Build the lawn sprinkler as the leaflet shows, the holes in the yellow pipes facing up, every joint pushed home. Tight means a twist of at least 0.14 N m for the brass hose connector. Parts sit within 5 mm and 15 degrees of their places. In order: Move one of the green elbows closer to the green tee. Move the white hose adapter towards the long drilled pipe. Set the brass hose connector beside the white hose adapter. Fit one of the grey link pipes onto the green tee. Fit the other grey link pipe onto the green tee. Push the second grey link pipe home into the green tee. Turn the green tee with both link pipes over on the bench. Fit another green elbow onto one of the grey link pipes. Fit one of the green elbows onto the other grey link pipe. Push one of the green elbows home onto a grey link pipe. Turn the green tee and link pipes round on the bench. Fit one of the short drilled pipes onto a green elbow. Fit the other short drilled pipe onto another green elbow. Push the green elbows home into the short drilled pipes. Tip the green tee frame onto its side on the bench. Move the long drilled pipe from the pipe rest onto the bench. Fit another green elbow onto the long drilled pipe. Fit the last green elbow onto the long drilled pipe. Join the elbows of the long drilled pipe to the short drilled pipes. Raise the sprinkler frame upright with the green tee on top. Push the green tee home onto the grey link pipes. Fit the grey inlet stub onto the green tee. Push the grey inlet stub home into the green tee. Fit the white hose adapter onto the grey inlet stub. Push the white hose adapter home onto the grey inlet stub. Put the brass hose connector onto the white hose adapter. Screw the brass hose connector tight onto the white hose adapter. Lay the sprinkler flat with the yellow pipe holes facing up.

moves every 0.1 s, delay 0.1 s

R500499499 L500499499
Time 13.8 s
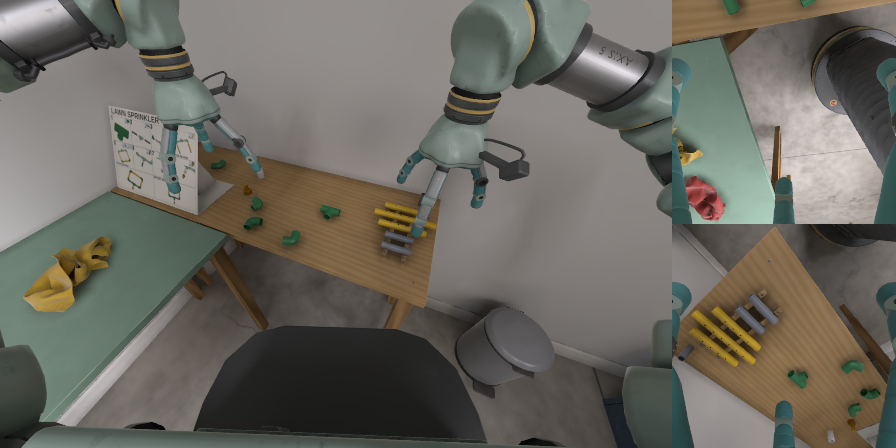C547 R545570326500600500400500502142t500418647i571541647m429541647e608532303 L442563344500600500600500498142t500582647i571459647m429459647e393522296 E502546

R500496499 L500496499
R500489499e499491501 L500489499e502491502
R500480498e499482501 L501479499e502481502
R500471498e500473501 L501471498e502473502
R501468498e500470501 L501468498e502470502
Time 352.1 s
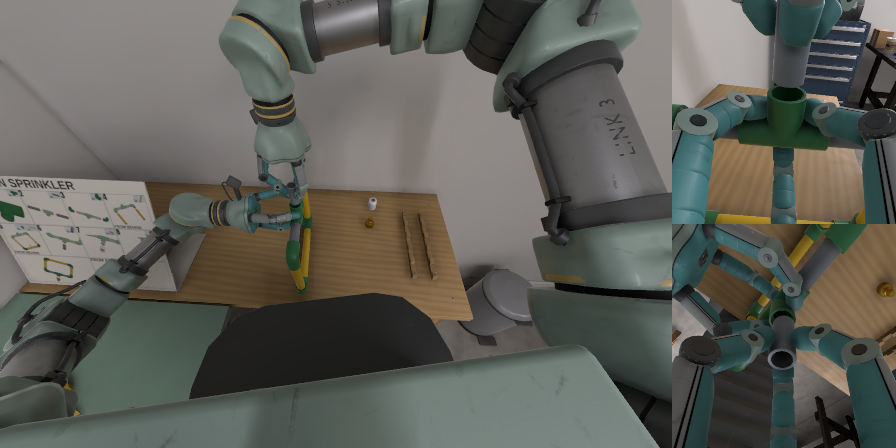C554 R480584332500600500599500515015t500484646i512507646m485508647e548513322 L478603332600503506507444417029t500523646i520492646m480488646e387607266 E493553

R501504500497500501500
R501504500497500501500
R501502500498500501500
hold
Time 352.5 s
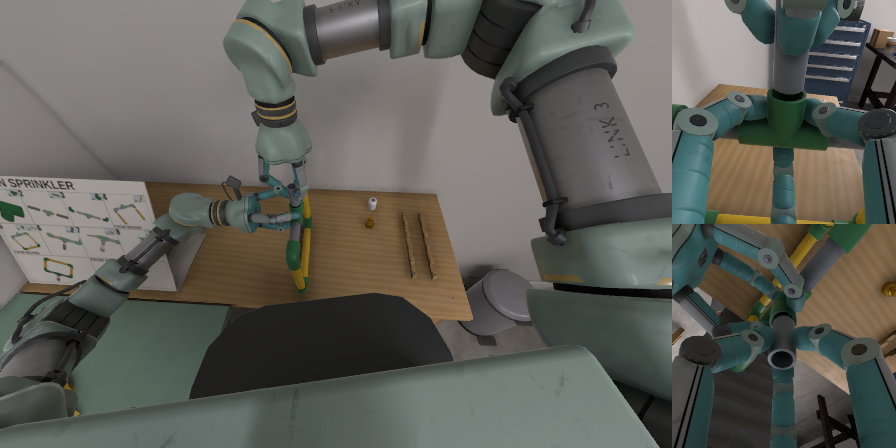C554 R480585332500600497599501515015t500484646i512507646m485508647e549514322 L478603332600503506507444417029t500523646i520492646m480488646e387606266 E493553

R501499499
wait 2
R501499499
R500499499499500500500
R500501499 Lt500467480m540525465
R501503499
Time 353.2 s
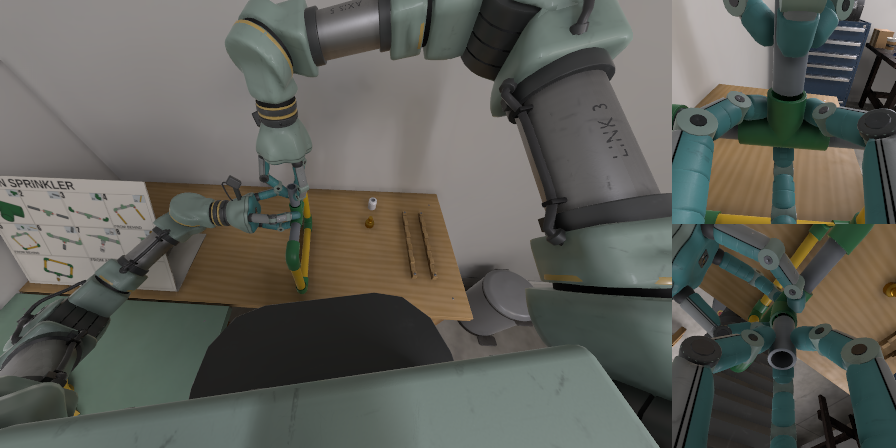C554 R479585332499600496599501515015t500484646i512507646m485508647e548515323 L478603332600503506507444417029t500523646i520492646m480488646e387607266 E493553

R501505499
R501506499
R501506499t499517491i484490490m520486486
R501507499
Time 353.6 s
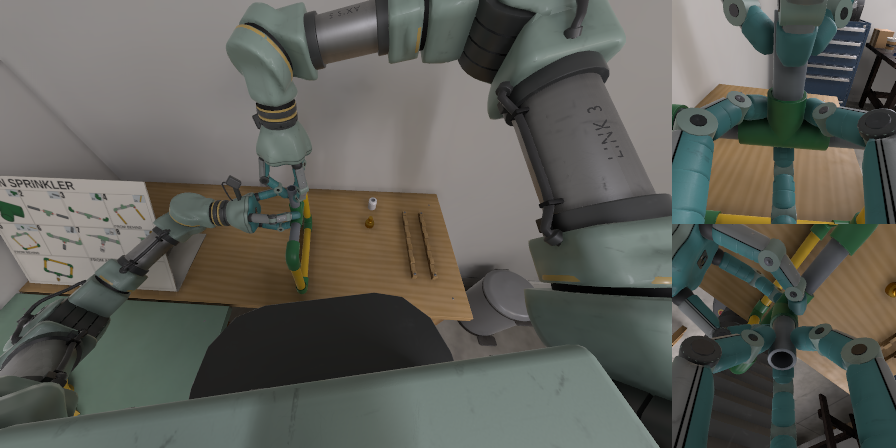C554 R479586332499600496599501515015t500484646i512507646m485508647e548516323 L478603332600503506507444417029t500523646i520492646m480488646e387607266 E493553

hold
hold
hold
Rt499513494i488493494m515489491
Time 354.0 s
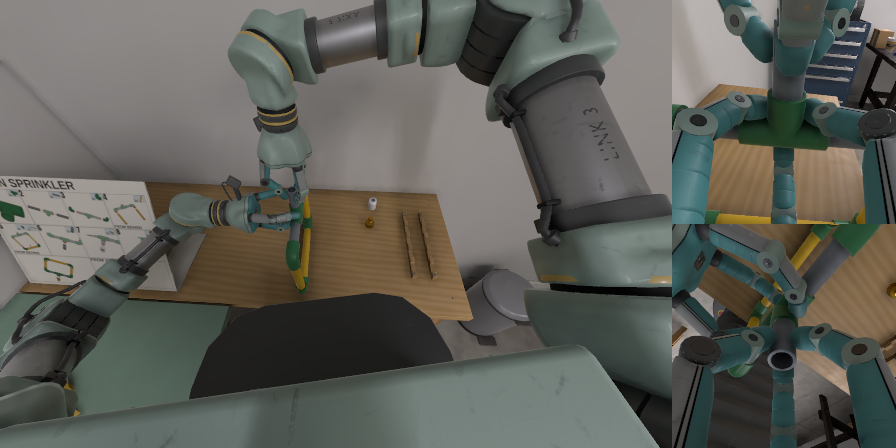C554 R479588332499600496599501515016t500484646i513507646m485508646e548516323 L478603332600503506507445417029t500523646i520492646m480488646e387607266 E493553

Rt500504498i496497498m505496497
Rt500499500i501500500m499500500
Rt500498500i502501500m499501500
Rt500498500i502501500m498501500
hold
R501498499
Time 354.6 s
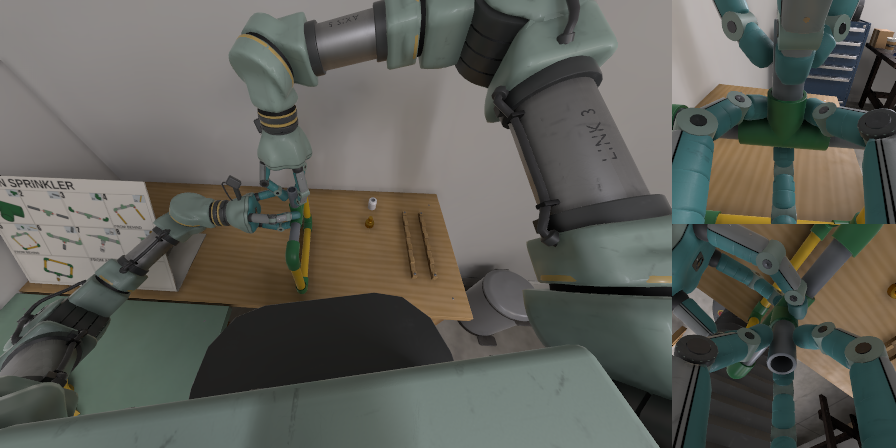C554 R479589332499600496599501515021t500481646i515508646m483509647e548517323 L478603332600503506507444417029t500523646i520492646m480488646e387607266 E493553

R501490498502500500500
R501481498i501501500
R501474498503500499500i502501500
R501473498503500499500t500499500m500501500
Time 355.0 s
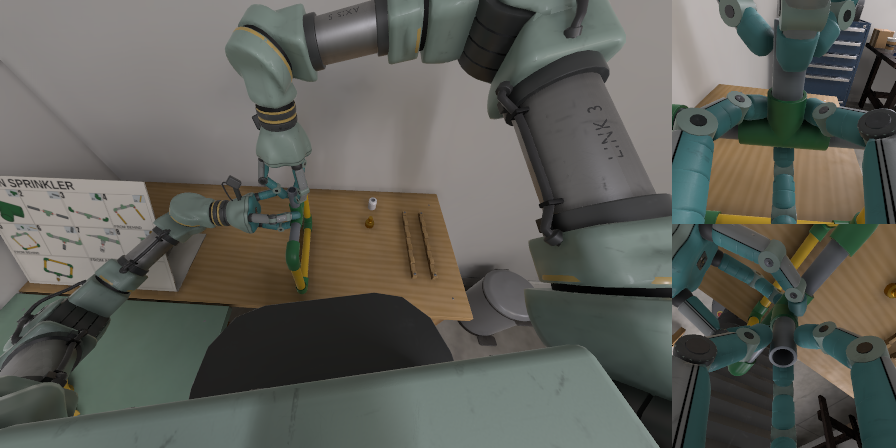C554 R479585332499600498599501515022t500481646i516509646m483509647e548514322 L478603332600503506507444417029t500523646i520492646m480488646e387606266 E493553

R501479498
hold
hold
hold
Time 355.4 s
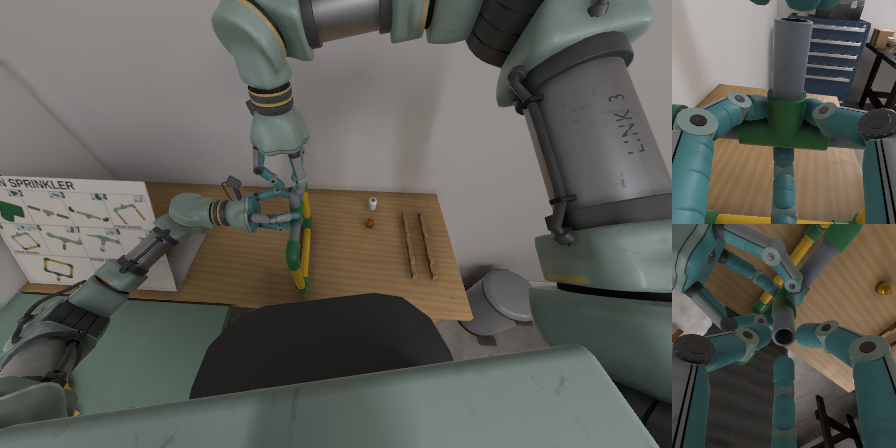C554 R479580332500600500599500515024t500480646i517510646m483510647e548511320 L478603332600503506507444417029t500523646i520492646m480488646e387607266 E493553

hold
Rt500504500i497499500m504498500
Ri496498500m504497500
Rt500504500m504497500
Rt500504500i496498500m505497500
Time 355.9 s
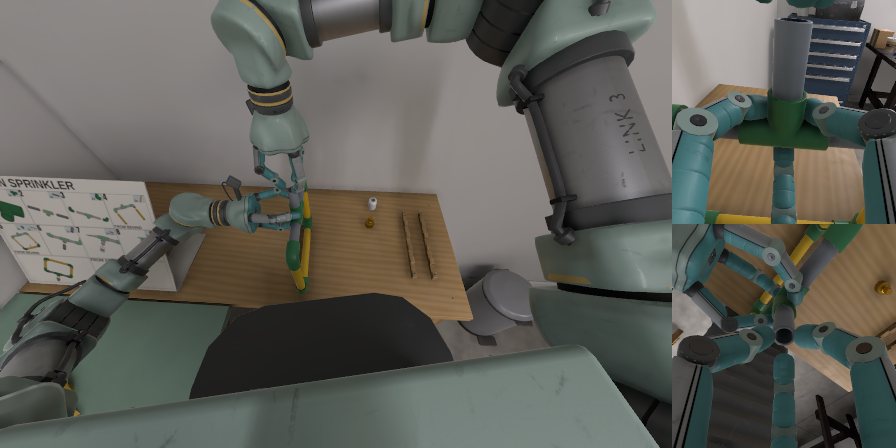C554 R479580332500600500599500515016t500484646i514508646m486508647e548511320 L478603332600503506507444417029t500523646i520492646m480488646e387606266 E493553

Rt500504500i496498500m505497500
Rt500504500i496498500m505497500
Rt500504500i496498500m505497499
Rt500504500i496498500m505497499
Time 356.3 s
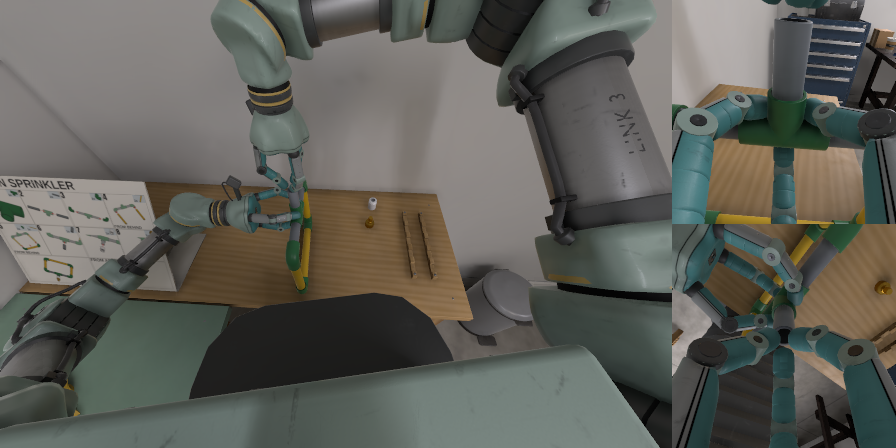C554 R479580332500600500599500515006t500489646i510506646m492505647e548511320 L478603332600503506507444417029t500523646i520492646m480488646e387606266 E493553

Rt500505500i496498500m505497500
Rt500505500i496497500
Rt500505500i495497500
R502501499t500504498i495497497m506497497
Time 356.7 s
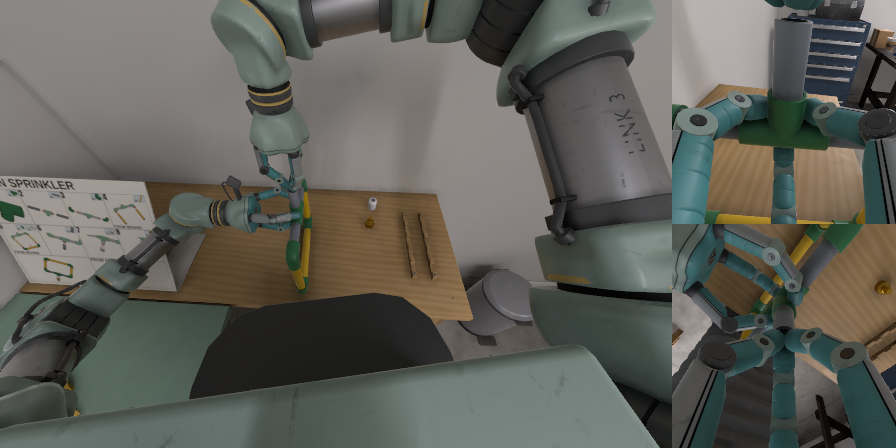C554 R479580332500600500599500515000t500492647i508504648m494504648e548511320 L478603332600503506507444417029t500523646i520492646m480488646e387607266 E493553

R502504499t500506497i493496496m507496496
R502505499
R501506499m507496496
R501509499
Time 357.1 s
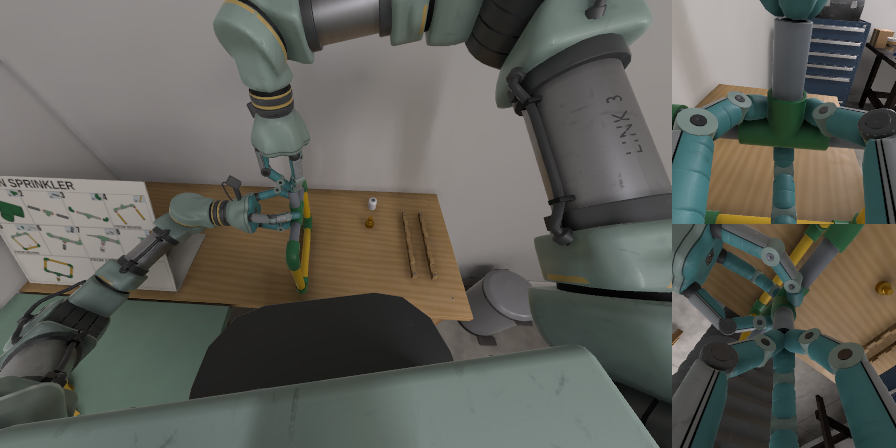C554 R479581332500600499599500515000t500493647i507504647m494503648e548511321 L478603332600503506507444417029t500523646i520492646m480488646e387606266 E493553

R501515499t500511494i487492492m514492491
R501521499t500524485i472483477m529483476
R502527499t500533474i461477459m539477457
R503531500t500534473i461476456m540476454
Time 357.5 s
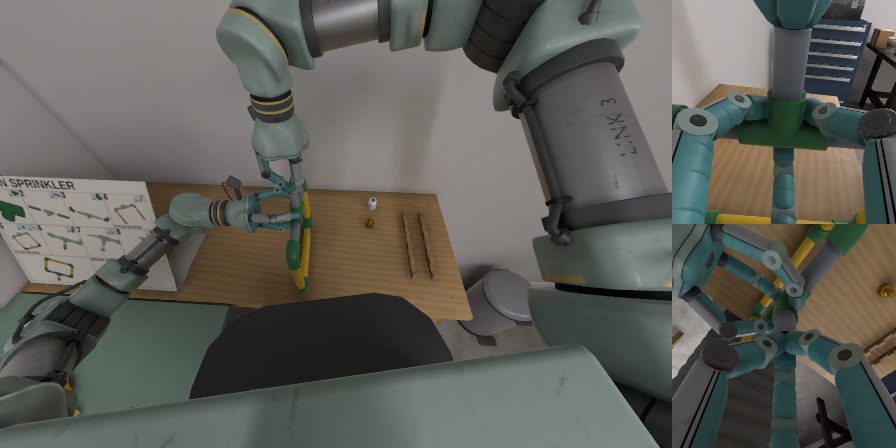C553 R478583333499600500599501515000t500495646i505504646m495504647e548513322 L478603333600504507507445417029t500523646i520492646m480488646e387607267 E493553

R503534500
R503532500t500532474i462476457
hold
R501500501500500500500 L501499501499500500500
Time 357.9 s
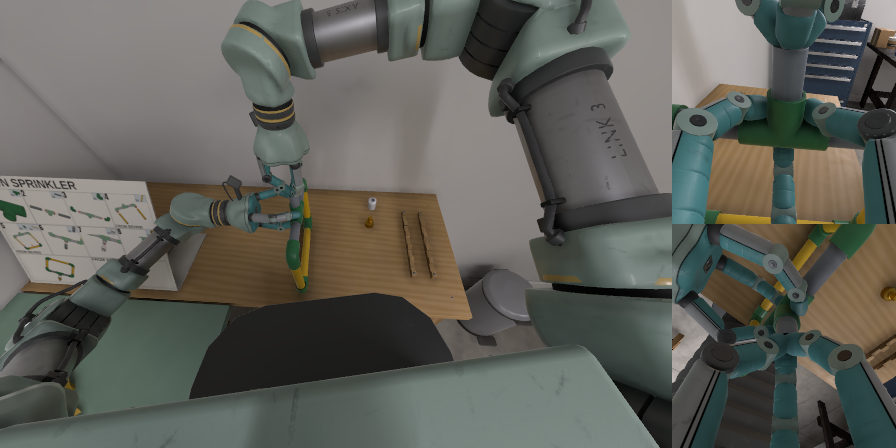C553 R478585333498600501599502515000t500496645i505504646m496504647e548515324 L478603333600504507508445417029t500522646i520492646m480488646e387607268 E493553

hold
hold
hold
R501501499
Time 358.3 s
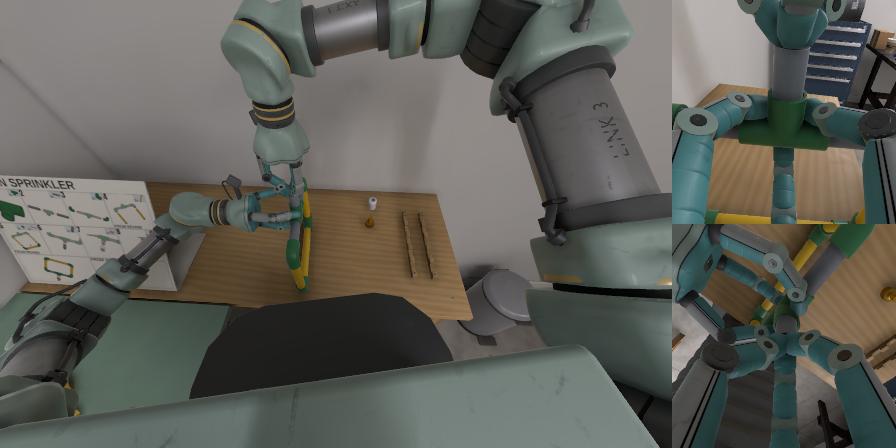C553 R478585333498600500599502515000t500496645i505504646m495504647e548514322 L478603333600503507507444418029t500523646i520493646m480488646e387606267 E493553

Rt500531475i462477458m539476456
R501499499t500519485i473483474m528482472
R502496500t500494498i499498494m501498493
R507489504500498500500t500479501i520510501m480511500
R514485510500496500500t500476502i522513502m478513501
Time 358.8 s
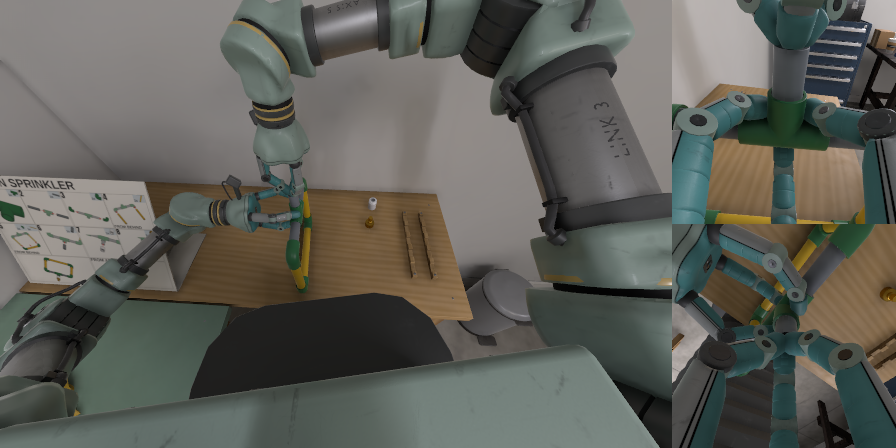C554 R478585333498600500599501515000t500493645i505503645m494503646e548514322 L478603332600503507507444417029t500523646i520492646m480488646e387606266 E493553

R526497520500493500500t500480502
R537516529500491500500
R544533535500489500500
R547542538500488500500
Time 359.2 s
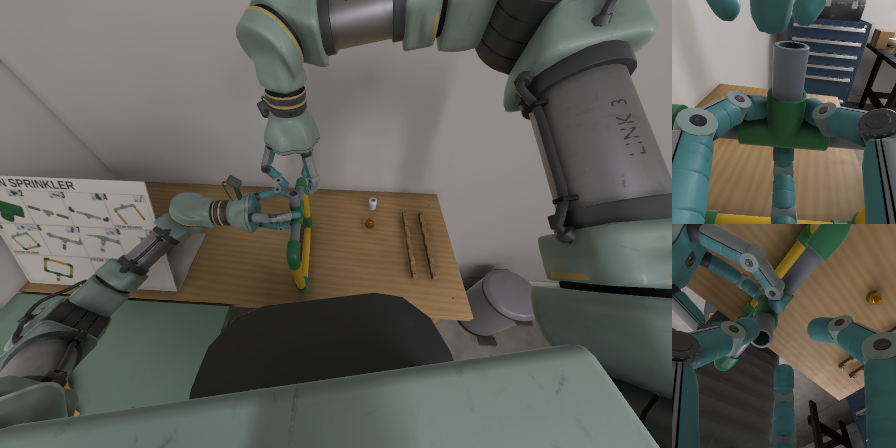C554 R484584338499600500598501521045t500469646i526515647m474515647e553514322 L479603332600504507508444417029t500523646i520492646m480488646e387607266 E493553

R548544538500487500500
R548545538501487499500
R548544538501488499500
R547544539501488499500
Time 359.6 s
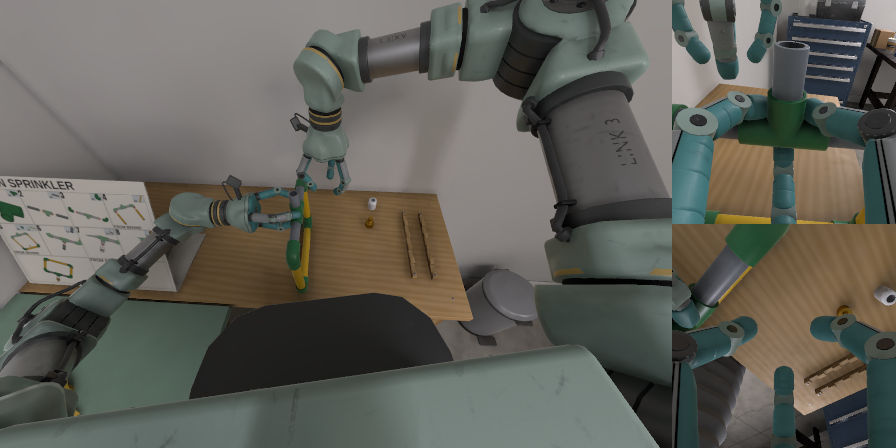C554 R500599351499600500594501535048t500468646i527516647m473516647e566525326 L478603332600504507508444417029t500523646i520492646m480488646e387606266 E493553

R548544539500488500500
R548545539500487500500
R548544538500487500500
R548544538501487500500
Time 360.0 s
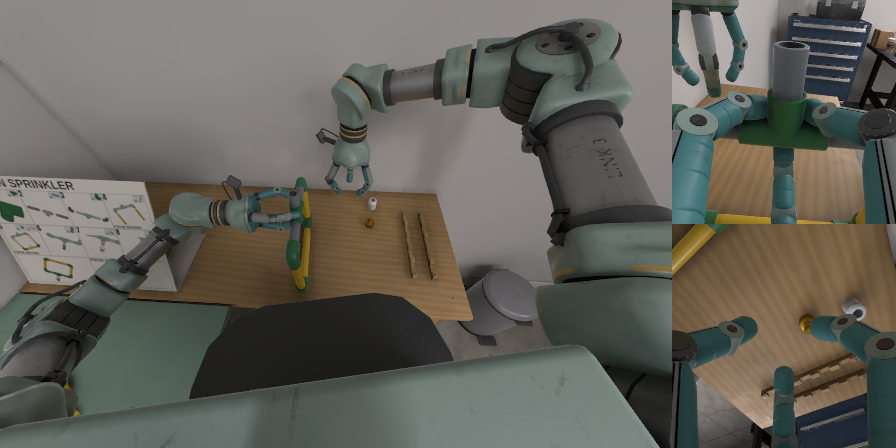C554 R512611363499600500589501546048t500468646i527516647m473516647e571532328 L478603332600504507508444417029t500523646i520492646m480488646e387606266 E493553

R547543538501488499500
R545543537501488499500
R537541529501490499500
R526536520501493500500
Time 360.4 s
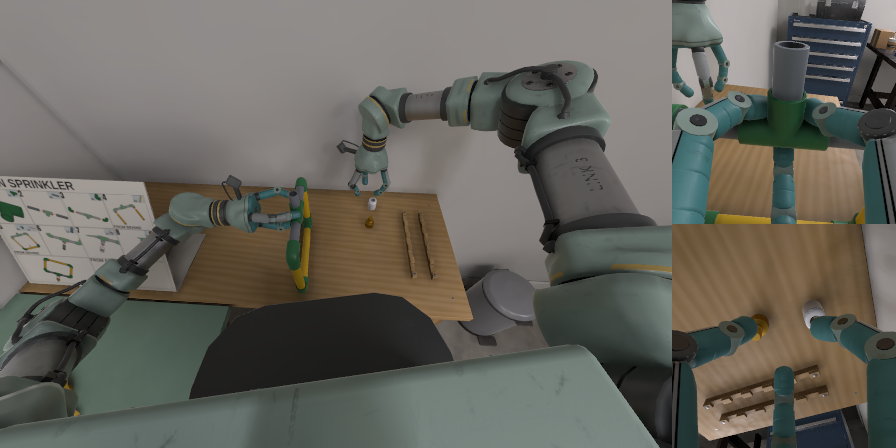C554 R528627377500600500581500558048t500468646i527516647m473516647e575545329 L478603332600504507508444417029t500523646i520492646m480488646e387606266 E493553

R515525510
hold
R503504501
hold
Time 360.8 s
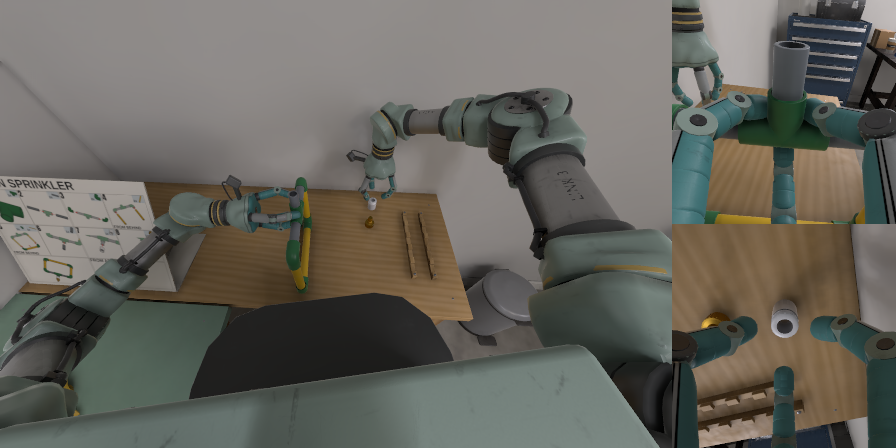C554 R533635380499600500578500562048t500468646i527516647m473516647e575550329 L478603332600504507508444417029t500523646i520492646m480488646e387606266 E493553

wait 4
R499499498
hold
hold
R499498499
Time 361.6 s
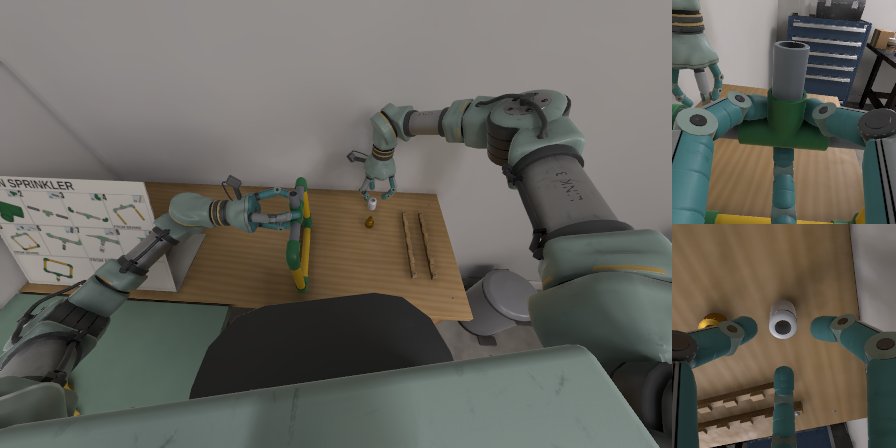C554 R533635381500600501578500562048t500468646i527516647m473516647e576550329 L478603332600504507508444417029t500523646i520492646m480488646e387606266 E493553

hold
R500498499
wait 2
R501507498
R501516499499499500500
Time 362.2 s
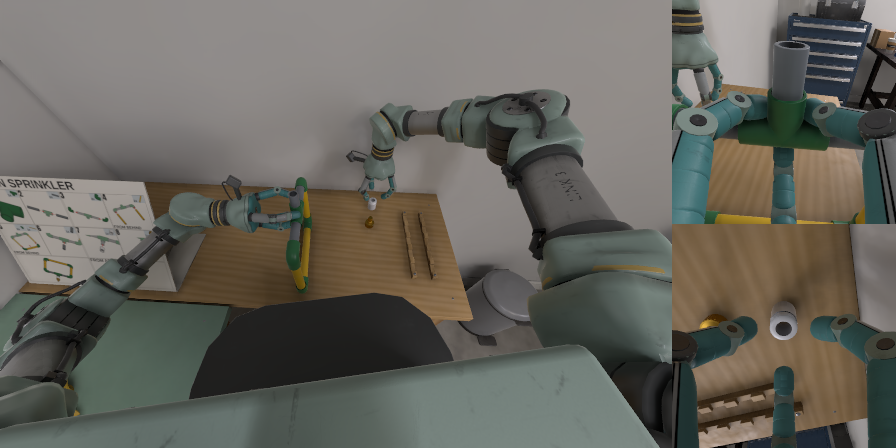C554 R533635381500600501578500562048t500468646i527516647m473516647e575550329 L478603332600504507508444417029t500523646i520492646m480488646e387606266 E493553

R501522498
R500522499
R500520499
R501519499
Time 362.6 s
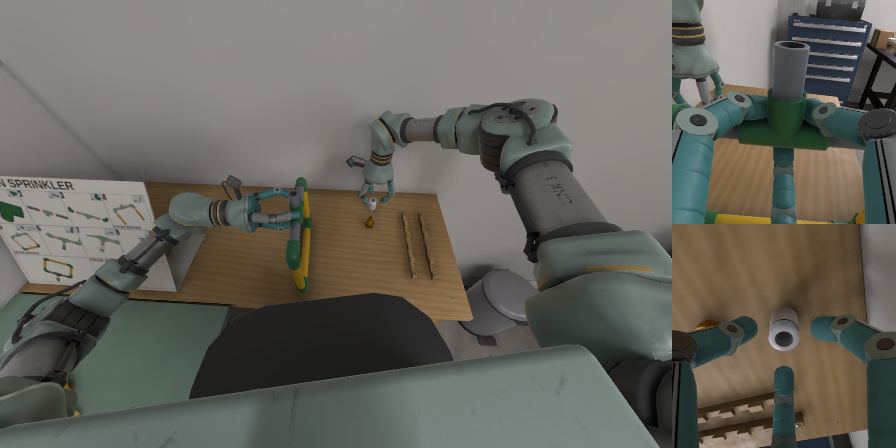C554 R533641381500600500578501563048t500468646i527516647m473516647e574554330 L478603332600504507508444417029t500523646i520492646m480488646e387606266 E493553

R501513498
R501507498
hold
hold
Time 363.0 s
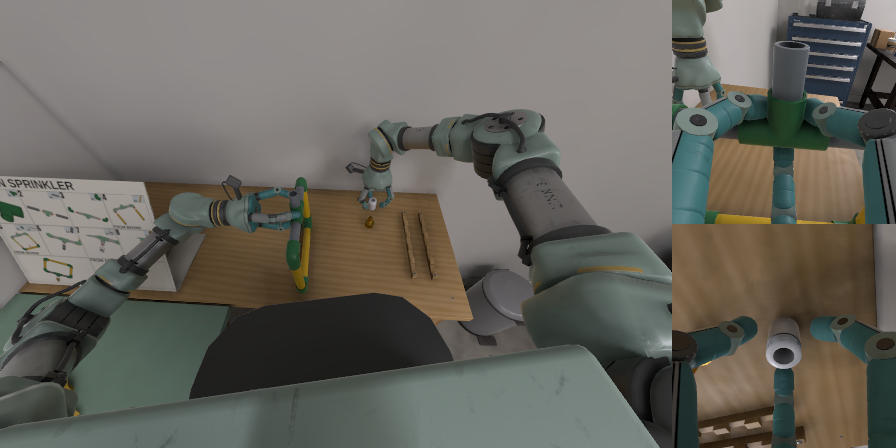C554 R533646381500600500578501563048t500468646i527516647m473516647e573557330 L478603332600504507508444417029t500523646i520492646m480488646e387606266 E493553

hold
Rt500503501i496497500m504498500
Rt500504501i495497500
Rt500505500i495497500m504497500
Rt500506500i495497500m504497500
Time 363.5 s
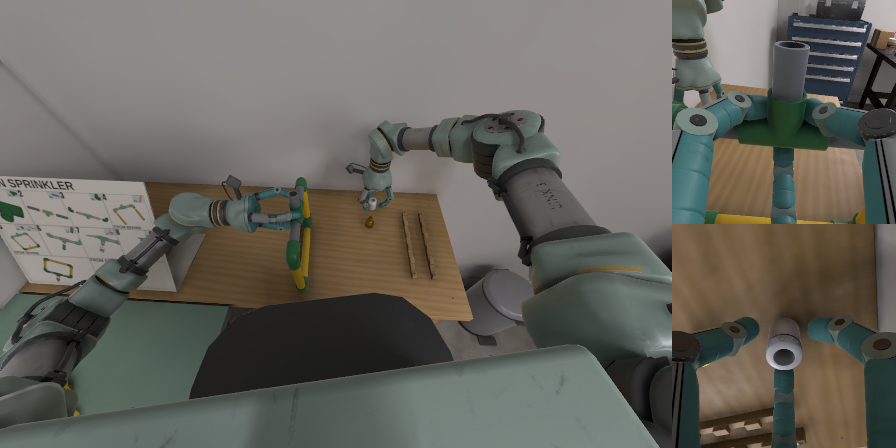C554 R533646381500600500578501563042t500470647i525514647m475515647e573558330 L478603332600504507508444417029t500523646i520492646m480488646e387606266 E493553

Rt500506500i495497500m504497500
Rt500505500i495497500m505498500
R500499499t500506500i495497500m505498500
Rt500506500i495497500m505498500
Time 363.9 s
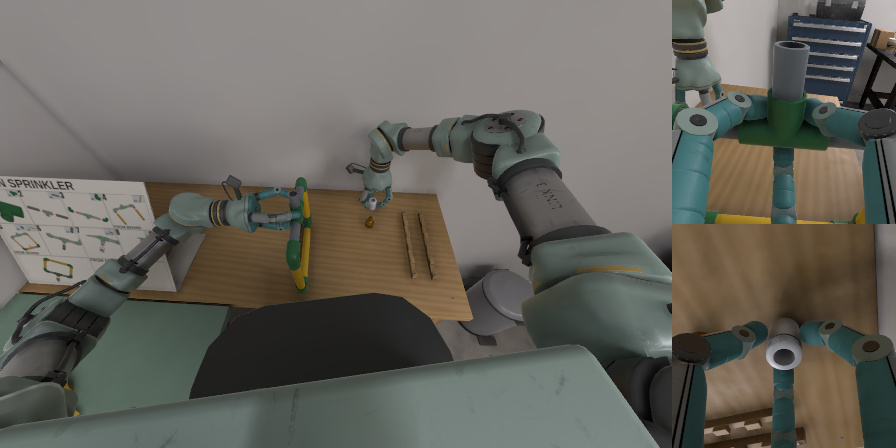C554 R533646381500600500578501563028t500478647i518511647m480511647e573558330 L478603332600504507508444417029t500523646i520492646m480488646e387606266 E493553

Rt500506500i495497500m505497500
Rt500504498i494496497m505496498
Rt500509495i486492492m513492493
Rt500515491i479488486m520488487
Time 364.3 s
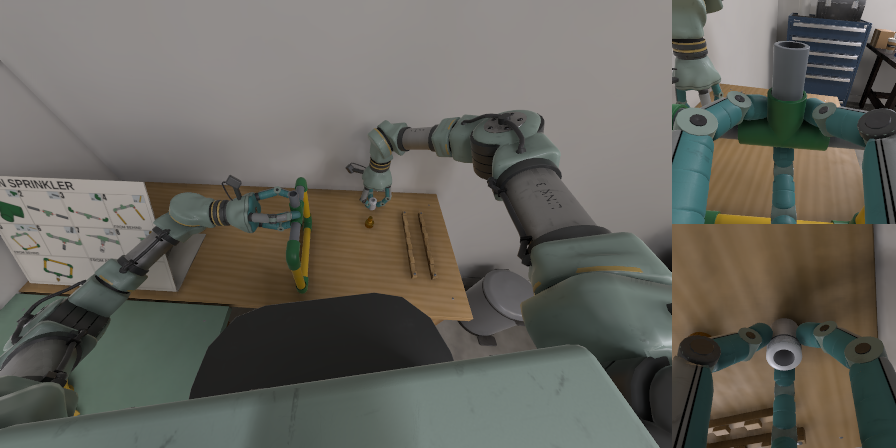C554 R533646381500600500578501563023t500481647i516509648m482510647e573558330 L478603332600504507508444417029t500523646i520492646m480488646e387606266 E493553

Rt500517491m520488487
Rt500516492m519489488
hold
Ri480489488
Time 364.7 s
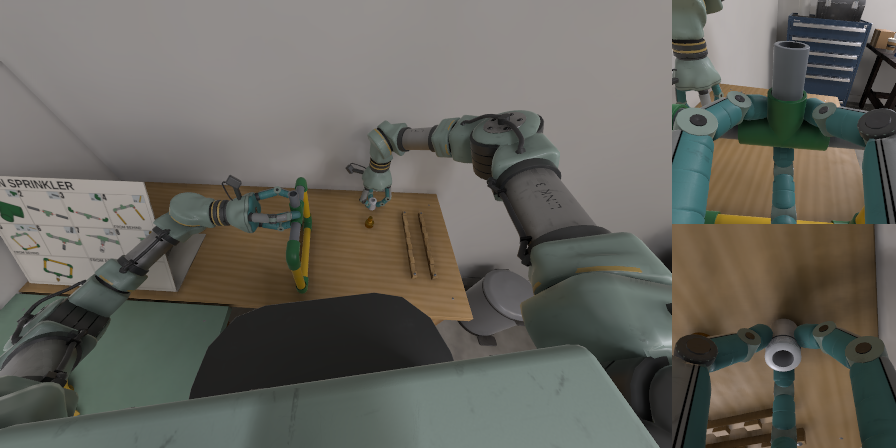C554 R533646381500600500578501563021t500481646i515509646m483510646e573558330 L478603332600504507508444417029t500523646i520492646m480488646e387606266 E493553

R501496499m519489489
R501484499
R500469498
R498456496500501500500
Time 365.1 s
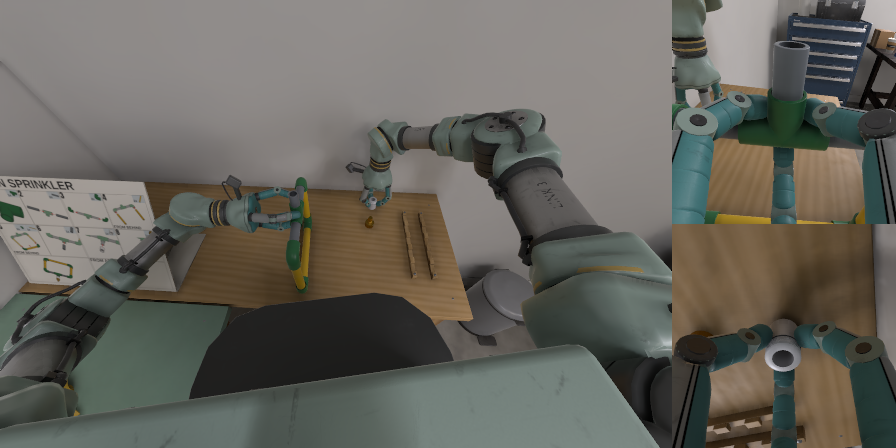C554 R533643381500600500578501563021t500481646i515509646m483510646e574555330 L478603332600504507507444417029t500523646i520492646m480488646e387606266 E493553

R494450492500502500500
R484448484500505500500
R473449475500508500500
R464451467500510499500
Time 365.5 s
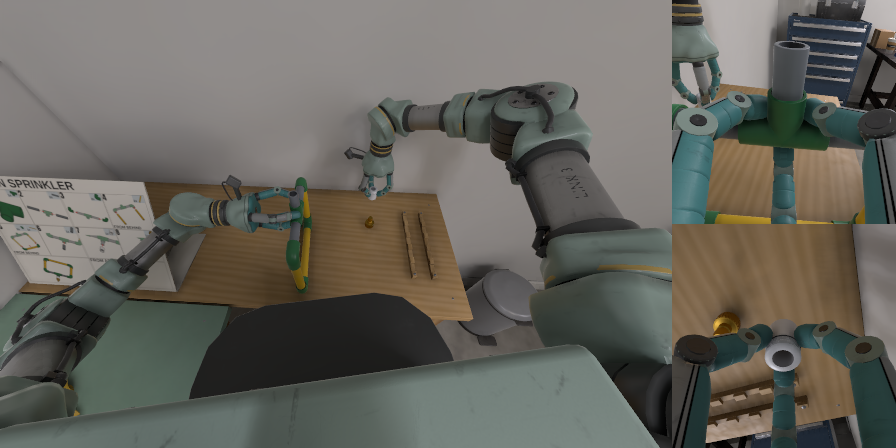C554 R530630378500600500580500561021t500481646i515509646m483510646e575547329 L478603332600504507508444417029t500523646i520492646m480488646e387606266 E493553

R460452463500511499500
R458453461500511500500
R458453461500512500500
R458454461499512500500
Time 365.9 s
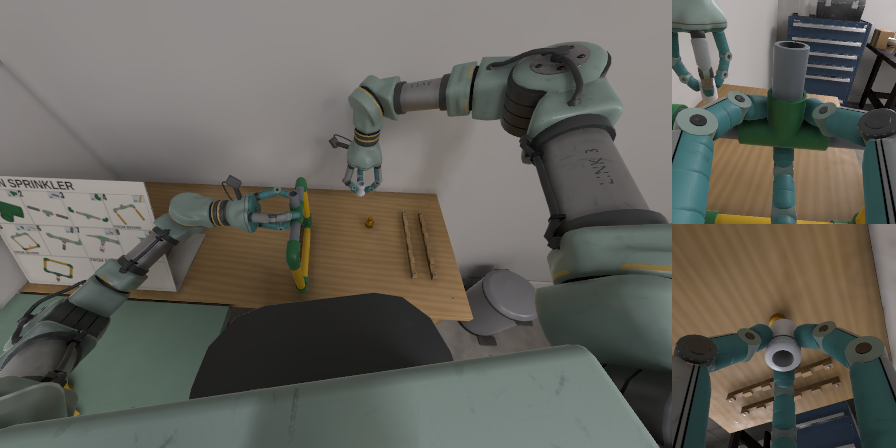C554 R517613366500600500587500549021t500481646i515509646m483510646e573534328 L478603332600504507507444417029t500523646i520492646m480488646e387606266 E493553

R458454461499512500500
R458454461499512500500
R458453461500512500500
R458453461500512500500
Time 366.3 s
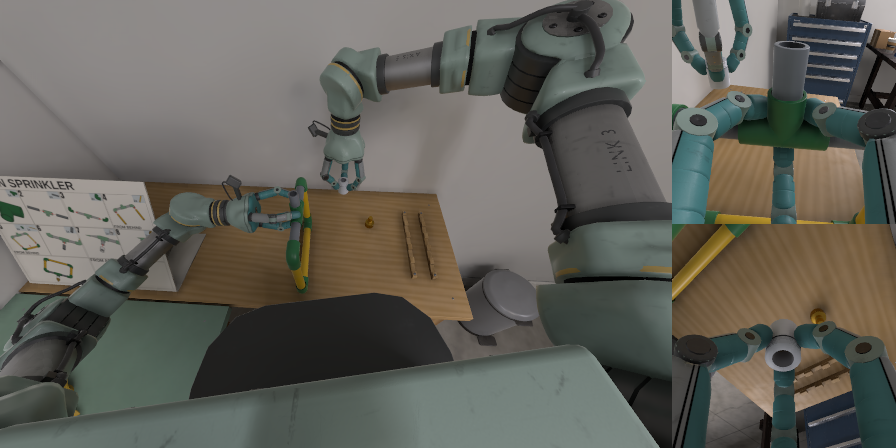C554 R505601356500600500592500539021t500481646i515509646m483510646e568526327 L478603332600504507507444417029t500523646i520492646m480488646e387606266 E493553

R458453461500512500500 Lt499467481m540525464
R458454461500511500500
R459454462500511500500
R461456463500511500500
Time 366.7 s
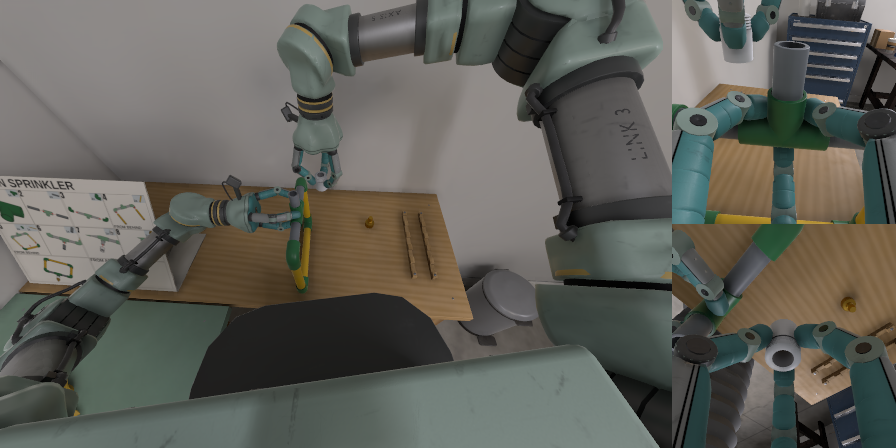C554 R492586344500600500596500527021t500481646i515509646m483510646e559517324 L478603332600504507507444417029t500523646i520492646m480488645e387606266 E493553

R465461467500510500500
R473474473499508500500
R481489481500506501500
R490504489
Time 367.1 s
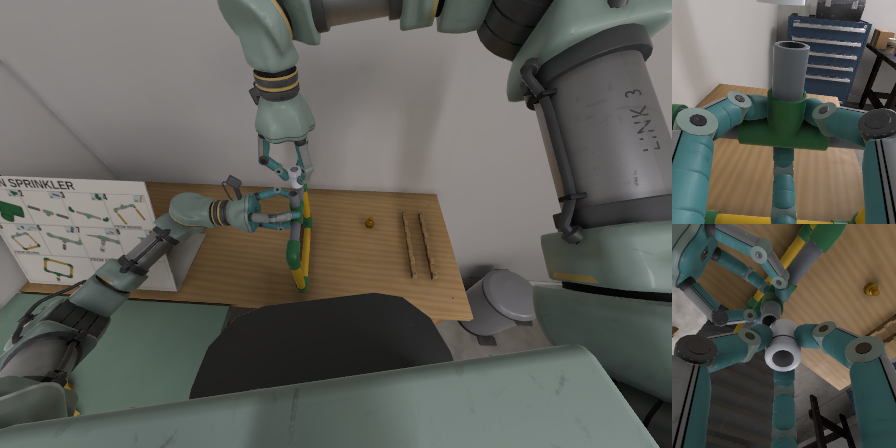C554 R481576334501600500599499517021t500481646i515509646m483510646e550509320 L478603332600503507507444417029t500523646i520492646m480488645e387607266 E493553

R496512494
R500511497
hold
R501502499
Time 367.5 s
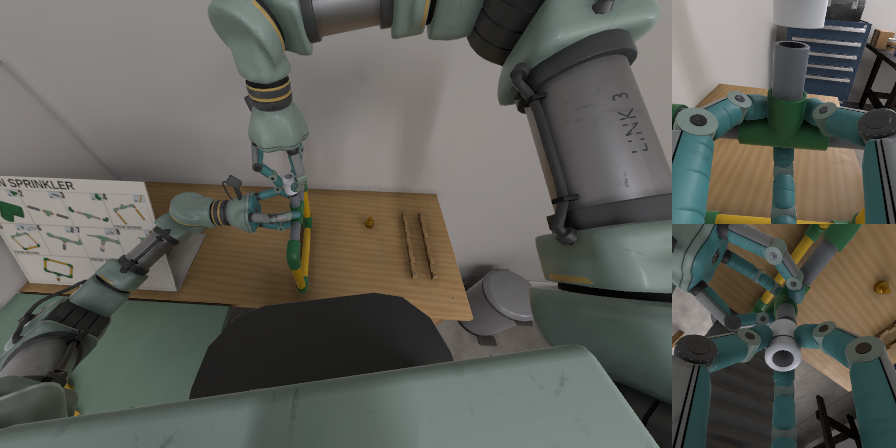C554 R479578332500600500599500515021t500481646i515509646m483510646e548510320 L479603332600504507507444417029t500523646i520492646m480488645e387607266 E493553

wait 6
R502499499
hold
hold
R503501500
R504503501500500501500
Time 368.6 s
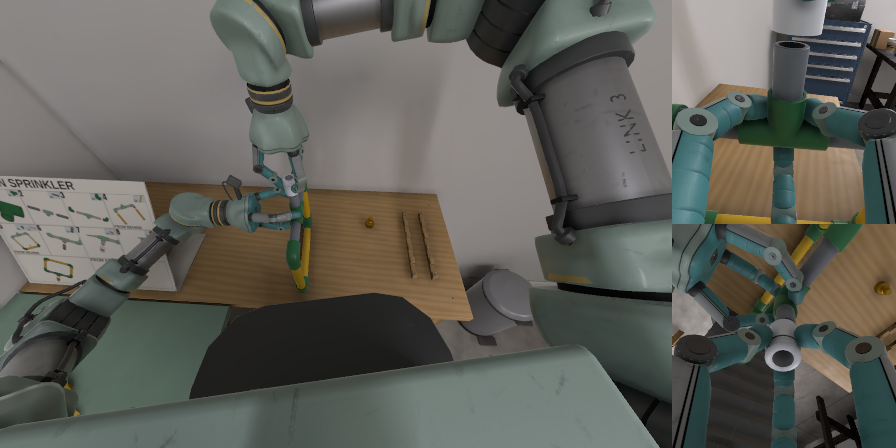C554 R479579332500600500599500515021t500481646i515509646m483510646e548511320 L478603332600503507507444417029t500523646i520492646m480488645e387606266 E493553

hold
R503502500
hold
hold
